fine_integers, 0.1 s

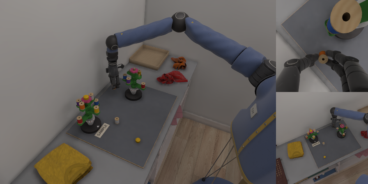R 930 -445 80, 0 1 -100, -58 81 1, 17, tips 0 -20 176, 15 20 177, -15 19 178. Base. Camera 594 651 987, 10 -75 -65, -98 -17 4
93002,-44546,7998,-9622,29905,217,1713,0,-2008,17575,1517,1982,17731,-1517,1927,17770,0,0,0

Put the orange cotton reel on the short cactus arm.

91124,-43750,12759,-7863,30452,232,213,0,-1025,17221,1517,1216,17463,-1517,1195,17521,-4,0,2
